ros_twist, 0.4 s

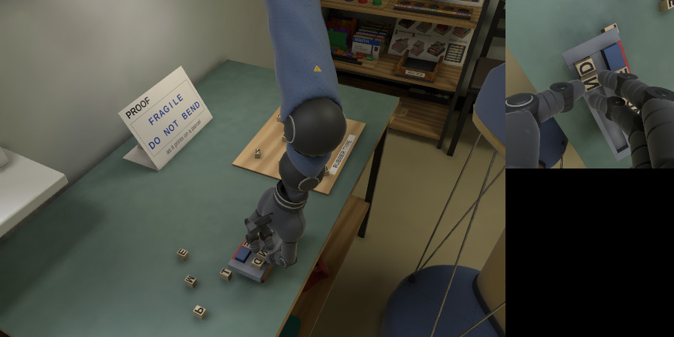R 709 63 89, 22 -13 -97, 42 -88 22, 9, tips 0 -17 176, 15 19 179, -15 9 175. Camera 783 595 797, -7 -75 -66, -99 14 -4

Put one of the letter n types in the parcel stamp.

twist: {linear: {x: 0.004, y: 0.003, z: -0.010}, angular: {x: 0.08, y: 0.09, z: 0.00}}
gripper: {position: 0.000}
thumb: {thumb_x: 0.000, thumb_y: 0.000, thumb_z: 0.000}
index: {index_x: 0.000, index_y: 0.000, index_z: 0.000}
middle: {middle_x: 0.000, middle_y: 0.000, middle_z: 0.000}
